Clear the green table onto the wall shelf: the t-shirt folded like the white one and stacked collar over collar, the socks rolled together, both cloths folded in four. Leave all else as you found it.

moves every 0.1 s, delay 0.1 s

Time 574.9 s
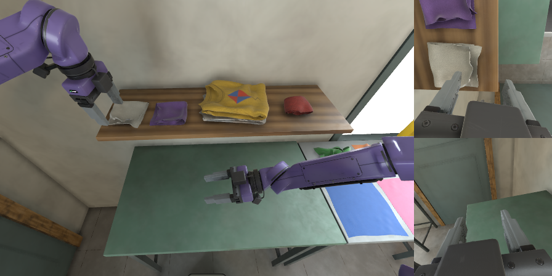C548 R501629311404528497497500600060e608554288 L433582345506599514482515403077e385544268 E500548

L482485485504498497503
L483488485504498497500
L485490487
L490494491502499499500
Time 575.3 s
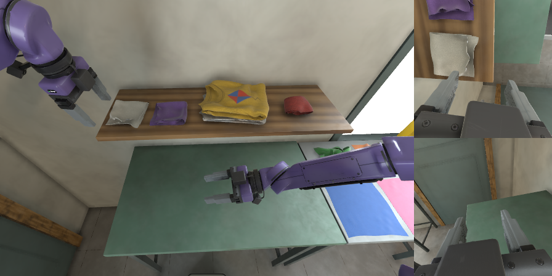C548 R501629311404528497497500600060e608554288 L428578341509598519485520403080e380547261 E500548

hold
hold
hold
hold
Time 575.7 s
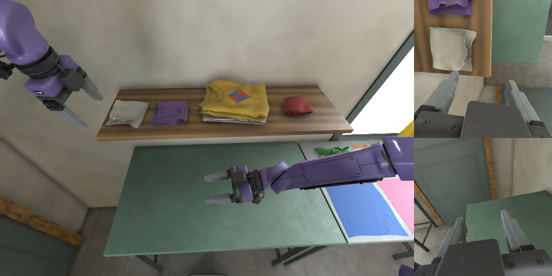C548 R501629311404528497497500600060e608554288 L426577339510597520485521403080e379547260 E500548

R507501497500500499504 L499500493
R513501493500500498510 L497501486500500499503
R521502490500500497500 L496502478
R524502487500500497505 L495502473501500499500
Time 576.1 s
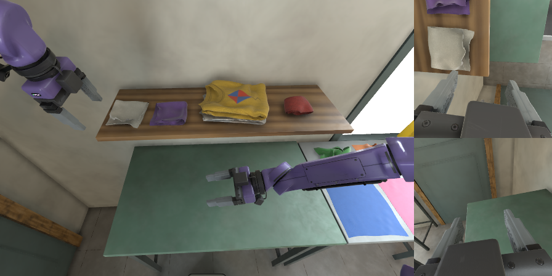C549 R504629310404529497497500600070e609553286 L426577336510597520486521403083e378549257 E500548

R526503486500500497500 L495502471
R527503486500500497505 L495502471501499500504
R527503486500499496500e505483485 L496502471
R527503487500500496506e501479487 L496502471
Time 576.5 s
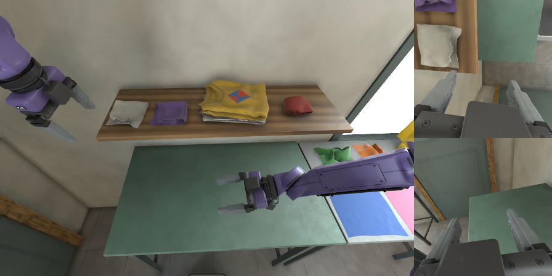C548 R512630306405532498497500600080e613549281 L424578327510597522486523404087e374554251 E500548

R527503487500499496500e500479487 L495502471501500500500
R527503487500500497504e498479488 L495502471501500500503
R526503487500500497500 L495502472
R523502488500500497500e496482490 L496502475
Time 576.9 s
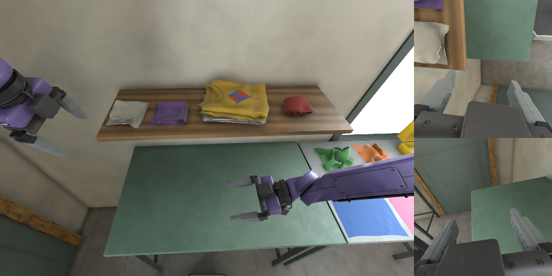C548 R521631302407536498497500600090e613543277 L423578318510597523487524404090e371560245 E500548

R516502492e496487494 L498502482500500500500
R509501496
R504501499
hold
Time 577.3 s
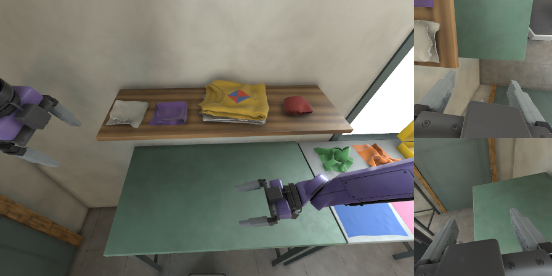C548 R525631300407538498497500600090e612540275 L422579314511597523487524404090e370563243 E500548

L500500500
hold
hold
hold
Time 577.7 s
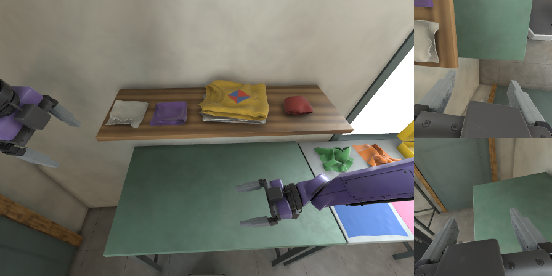C548 R525631300407538497497500600090e612539275 L422579314510597523487524404090e370564243 E500548

hold
hold
hold
hold
